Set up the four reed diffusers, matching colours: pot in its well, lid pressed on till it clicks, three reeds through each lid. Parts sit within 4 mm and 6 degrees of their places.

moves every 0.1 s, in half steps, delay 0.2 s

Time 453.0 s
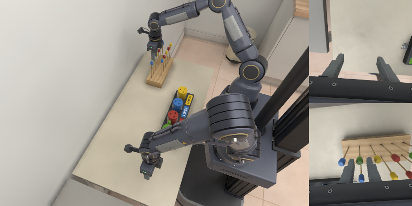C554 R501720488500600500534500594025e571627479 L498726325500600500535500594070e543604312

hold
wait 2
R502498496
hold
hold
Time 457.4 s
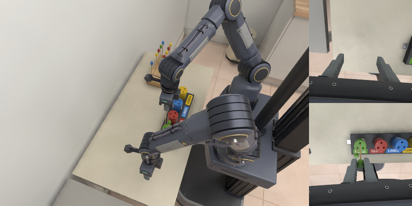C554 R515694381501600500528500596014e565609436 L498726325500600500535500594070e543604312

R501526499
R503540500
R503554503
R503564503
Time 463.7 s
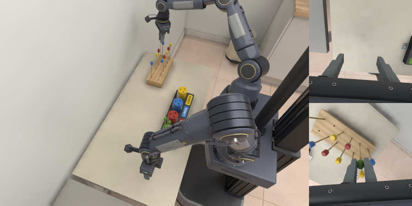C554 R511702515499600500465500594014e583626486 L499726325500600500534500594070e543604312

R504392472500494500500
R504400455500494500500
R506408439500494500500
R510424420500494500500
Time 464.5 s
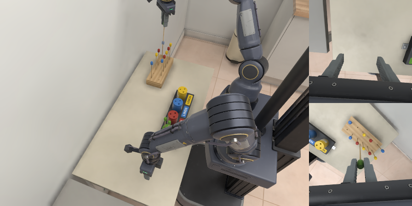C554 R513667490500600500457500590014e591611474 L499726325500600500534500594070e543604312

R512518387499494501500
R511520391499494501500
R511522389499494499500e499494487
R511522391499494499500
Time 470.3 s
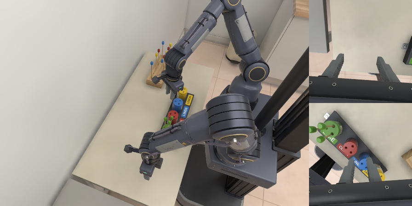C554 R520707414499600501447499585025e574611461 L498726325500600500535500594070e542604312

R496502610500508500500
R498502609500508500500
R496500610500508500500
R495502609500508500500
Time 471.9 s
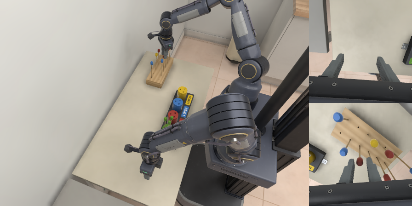C554 R516720492500600500466501594025e584624485 L498726325500600500534500594070e543604312

hold
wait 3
R500498497
hold
hold
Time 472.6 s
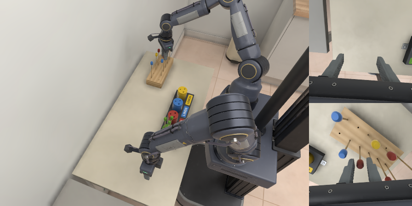C554 R516721492500600500466500594025e584624485 L498726325500600500535500594070e543604312

hold
R503500500500500500485
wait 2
R501498499
hold
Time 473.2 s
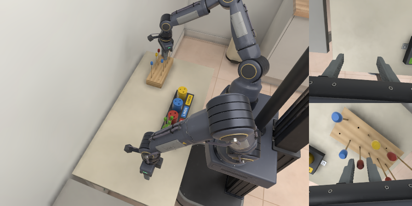C554 R516721492500600500466500594016e584624485 L498726325500600500535500594070e543604312

hold
R501486499
R501462499
R501434499500502500500
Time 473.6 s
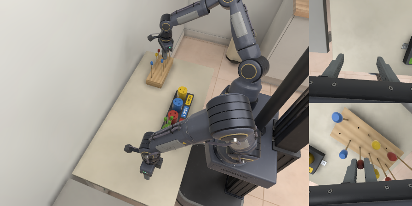C554 R516720492500600500466500594014e584623485 L498726325500600500534500594070e543604312

R501410499500504500500
R502394496500506500500
R503388492500508500500
R505390485500510500500
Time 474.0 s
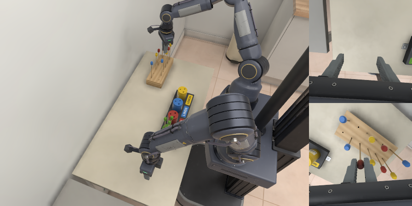C554 R516702492500600500469500595014e589617480 L498726325500600500535500594070e543604312

R504394475500512500500
R509408456500512500500
R511432435500510500500e516478476
R513460414500510500500
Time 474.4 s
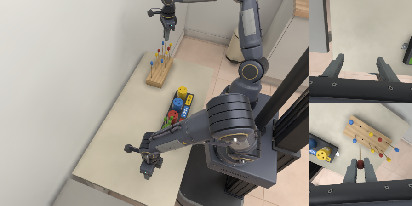C554 R516680486500600500477500597014e593610474 L498726325500600500534500594070e542604312

R513492400500510500500
R515512393500510500500
R515518393499512499500
R515516393500512500500
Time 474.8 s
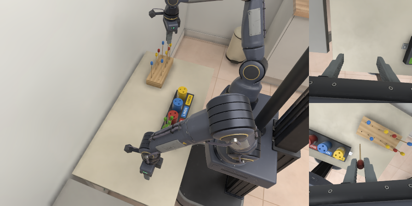C554 R519677466500600501484499599014e597605468 L498726325500600500534500594070e543604312

R516516394500510500500
R516516394500510500500
R515516393499512501500
R515516393499510501500
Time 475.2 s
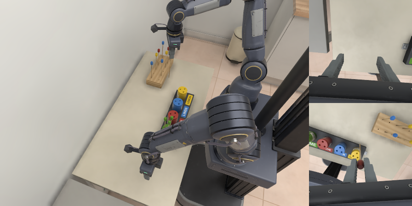C554 R522680443500600501493499600014e595603464 L498726325500600500534500594070e543604312

R515518393499510499500
R515516393499512499500e460504477
R515516396499512501500e460504475
R515520399499510501500
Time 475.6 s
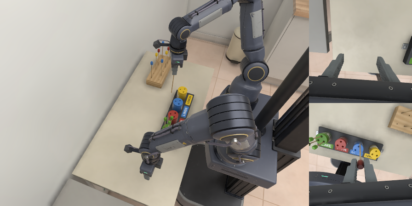C554 R525684419501600501501499600014e588603458 L498726325500600500534500594070e543604312

R516524403500510500500
R512530423500508500500
R506536459
R503530486499502501500
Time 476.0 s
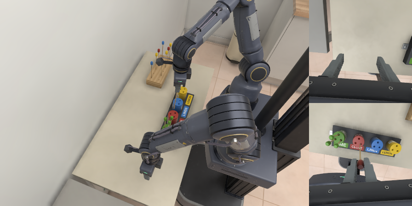C554 R527690399500600501508499600014e579604450 L498726325500600500534500594070e542604312

R504514499
hold
hold
R501498501
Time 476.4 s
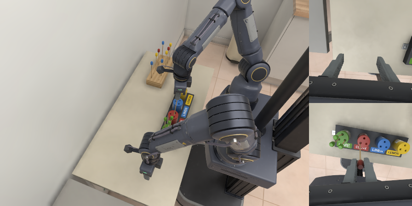C554 R528694397500600501509499600014e577605449 L498726325500600500535500594070e542604312

hold
hold
R503500503
hold
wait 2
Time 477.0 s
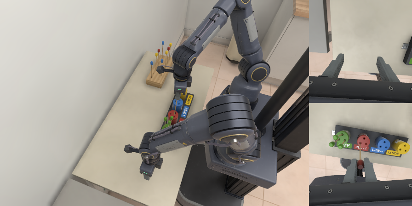C554 R527694397500600501509499600014e577605449 L498726325500600500534500594070e542604312

R501508501
R501518501501500499500
R504534502
R503546500
R501558501
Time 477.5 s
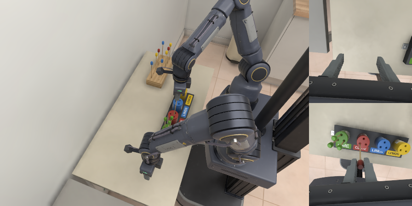C554 R527698398501600502509498600014e575606449 L498726325500600500534500594070e542604312

R501566501
R503564500
R504554502e469520496
R504538502e477518499
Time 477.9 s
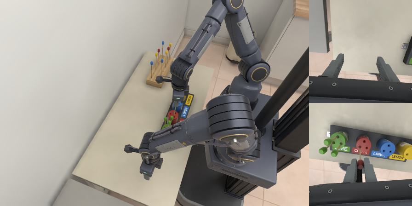C554 R527712398501600502509498600014e568609447 L498726325500600500535500594070e542604312

R501522501
R501510501
hold
hold
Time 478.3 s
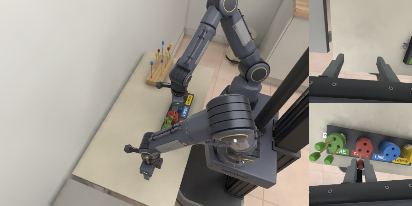C554 R527718398501600501509498600014e565612447 L498726325500600500534500594070e543604312

R503498500500500500511
hold
hold
hold
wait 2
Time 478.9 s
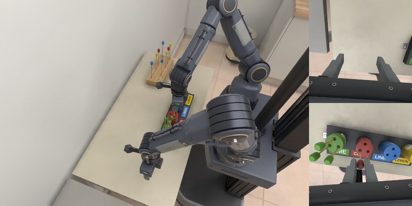C554 R527718398501600502509498600025e565612447 L498726325500600500535500594070e543604312

R501496501
R503476503
R503458509
R502454534500502500500
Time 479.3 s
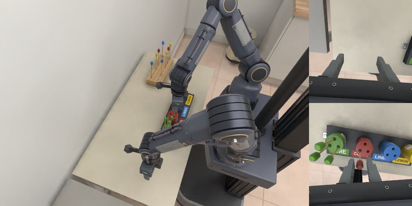C554 R527717398501600502509498600025e566611447 L498726325500600500534500594070e543604312

R499458564500506500500
R498470592500506500500
R499484608500508500500
R498494615500508500500
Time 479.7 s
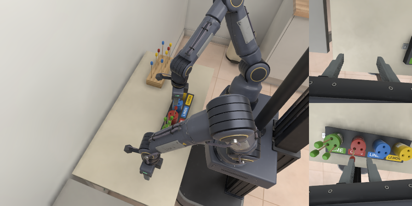C554 R527708407501600501512499599025e575607454 L498726325500600500535500594070e543604312

R498496612500506500500
R496498613500508500500
R498500612500508500500e534506539
R498502612501508501500
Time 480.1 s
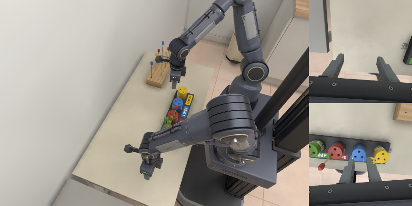C554 R526706431501600501517499599025e585606463 L498726325500600500534500594070e543604312

R498502615501506501500
R496502613500506500500
R499502613500508500500
R498502612500508500500
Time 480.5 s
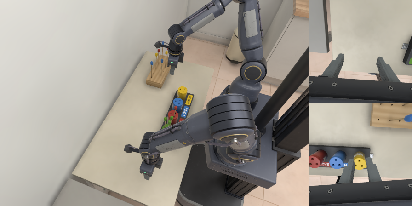C554 R525707456500600501522499598025e591608470 L498726325500600500535500594070e543604312

R498502612501508501500
R496504610501508501500
R498506615500508500500
R498510609500506500500
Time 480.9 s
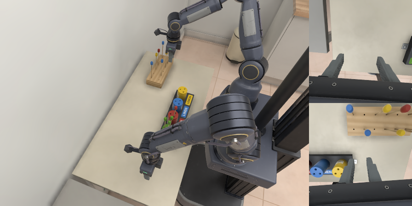C554 R524708480500600500528500596025e592612476 L498726325500600500535500594070e543604312

R498514606501506501500e490538539
R497526590501506501500
R498538573500506500500
R499546540500504500500
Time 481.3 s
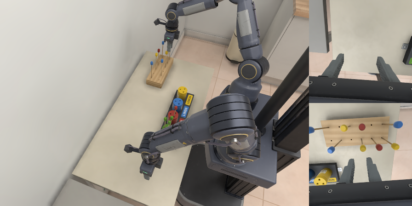C554 R523711504500600500533500594025e590619484 L498726325500600500535500594070e543604312

R501546513
R503528497
R503508497
R501500499
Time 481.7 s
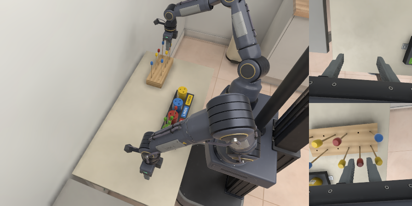C554 R523720511500600499535500594025e587625487 L498726325500600500535500594070e543604312

hold
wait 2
R502498496
hold
hold
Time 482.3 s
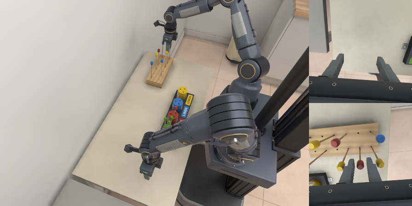C554 R523721511500600500535500594025e587624487 L498726325500600500535500594070e543604312

hold
R501498499500500500485
hold
hold
R501498499
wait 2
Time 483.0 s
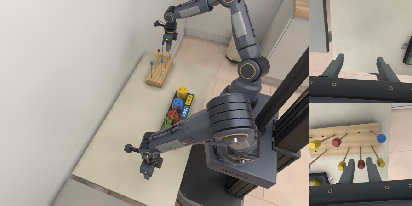C554 R523721511500600500535500594015e587624487 L498726325500600500535500594070e543604312

R501486499
R503464500
R501436499
R503412497
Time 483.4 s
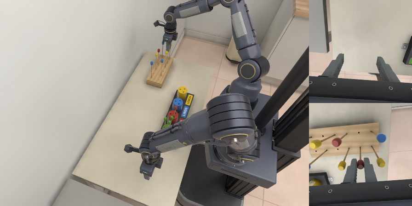C554 R522719511500600500535500594014e588623486 L498726325500600500535500594070e543604312

R503396497
R503392494500498500500
R502396490
R502396484
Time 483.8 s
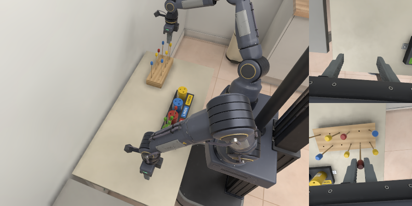C554 R523700510500600500535500594014e592616481 L499726325500600500534500594070e543604312

R501396475500498500500
R501402460
R502422441499498499500
R503458421
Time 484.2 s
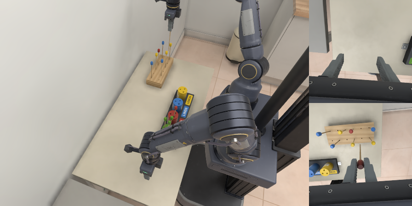C554 R523678506500600500533500594014e595610475 L498726325500600500534500594070e543604312

R502492408e518482481
R503510398500498500500
R502518397
R502520394
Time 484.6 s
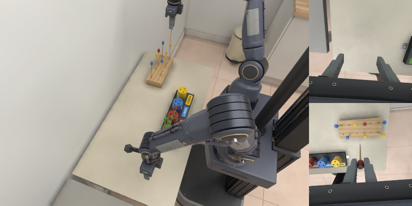C554 R523671489501600500533500595014e599606470 L498726325500600500535500594070e543604312

R502520394500498500500
R502520394
R502520394
R502520397
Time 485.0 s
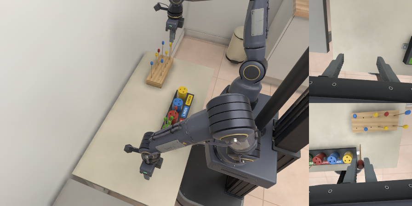C554 R523675466501600500531500595014e600603466 L498726325500600500534500594070e543604312

R502520397497498500500
R502520394
R502520397500498500500
R502520397500498500500
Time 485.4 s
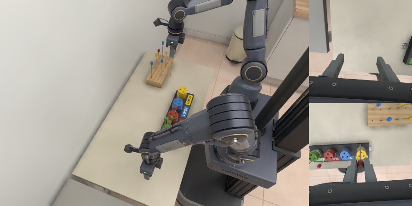C554 R523680444501600500530500595014e595602462 L498726325500600500534500594070e543604312

R503520395e455508484
R502518397
R502522402499498501500
R502528408
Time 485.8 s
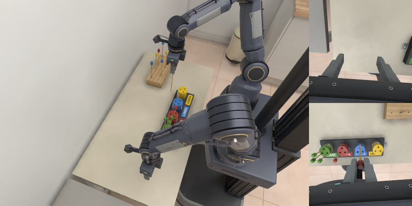C554 R523684421501600500530500595014e586604458 L498726325500600500534500594070e543604312

R502532429
R503538459
R503530486
hold
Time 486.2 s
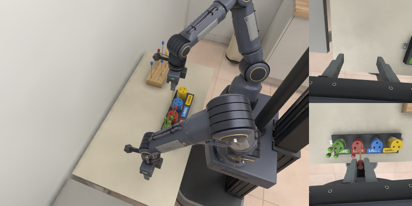C554 R523691403501600500529500596014e577605452 L498726325500600500535500594070e543604312

hold
R501498501
R501500501
R501504501
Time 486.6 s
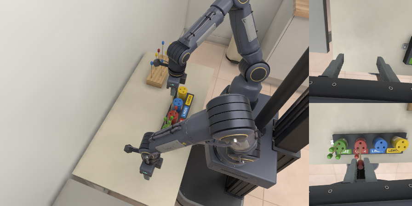C554 R523694402501600499529500596014e576606452 L498726325500600500535500594070e543604312

R503514500501498499500
R501526499
R501540499501500501500
R503552500
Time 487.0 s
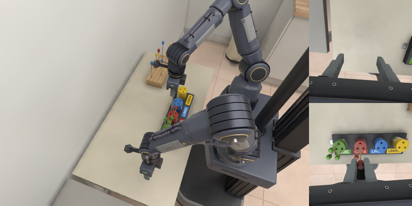C554 R523697402502600500528499596014e574607451 L498726325500600500534500594070e543604312

R504564502
R503566500
R503562500
R503546500e473520501
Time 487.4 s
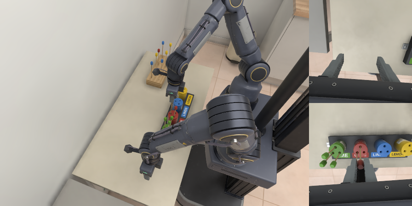C554 R523710402501600501528499596014e569610450 L498726325500600500535500594070e543604312

R503528500
R504516502
hold
hold
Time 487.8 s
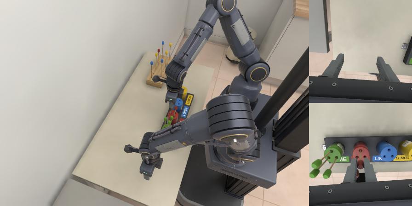C554 R523718402501600501528499596014e565613449 L498726325500600500535500594070e543604312

hold
hold
R501498501
hold
R503500503
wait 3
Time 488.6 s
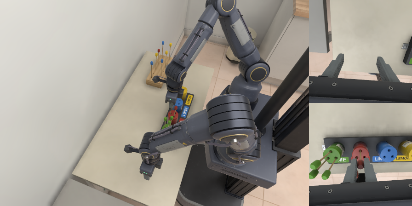C554 R523718402501600500528499596014e565613450 L498726325500600500535500594070e543604312

R503498500500500500511
hold
hold
hold
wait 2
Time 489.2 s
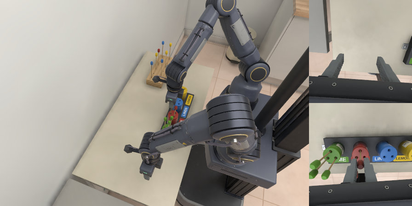C554 R523718402501600500528500596025e565613450 L498726325500600500535500594070e543604312

R501488501
R503468503
R501452516500498500500
R497446538500492500500
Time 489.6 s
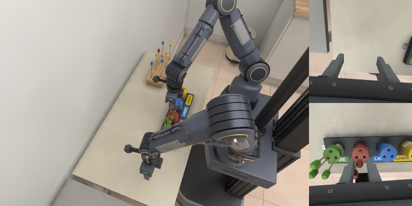C554 R523716402501600500528499596025e566612450 L498726325500600500535500594070e543604312

R492458565500488500500
R489476590500486500500
R488492604500486500500
R487500609500486500500
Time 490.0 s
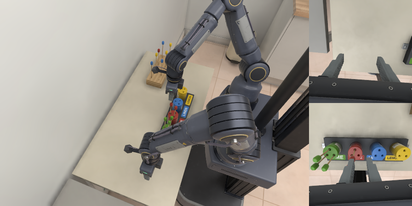C554 R521707412501600500522500598025e574609457 L498726325500600500535500594070e543604312

R487502609500484500500
R487502606500484500500
R487502606501486501500e520516542
R487502606501486501500
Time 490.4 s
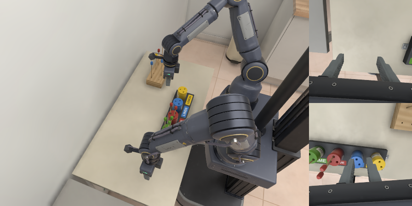C554 R518707435501600500511500599025e580611466 L498726325500600500534500594070e543604312

R487502606500484500500
R487500603500484500500
R485502604501486501500
R487502603501486501500
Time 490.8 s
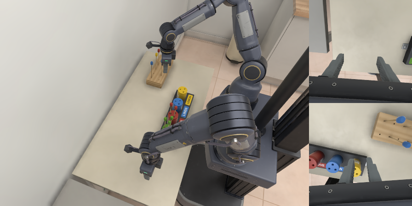C554 R515707458501600499500501600025e584615474 L498726325500600500535500594070e543604312

R487502603501484501500
R487500606500484500500
R487502606500486500500
R487506606501486501500
